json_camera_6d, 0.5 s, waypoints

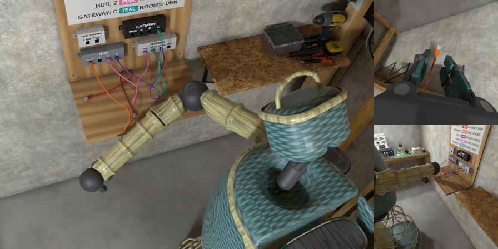R -311 158 1643, 14 -18 97, -95 -30 8, 33. Base. Camera 2260, 12 -56 -82
{"arm": {"position": [-0.311, 0.158, 1.643], "rotation": [-0.278, 0.936, 0.215, -0.951, -0.300, 0.076], "gripper": 0.033}, "base": [0.000, 0.000, 0.000]}

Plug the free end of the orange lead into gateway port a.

{"arm": {"position": [-0.308, 0.152, 1.661], "rotation": [-0.283, 0.934, 0.218, -0.948, -0.307, 0.082], "gripper": 0.024}, "base": [0.000, 0.000, 0.000]}
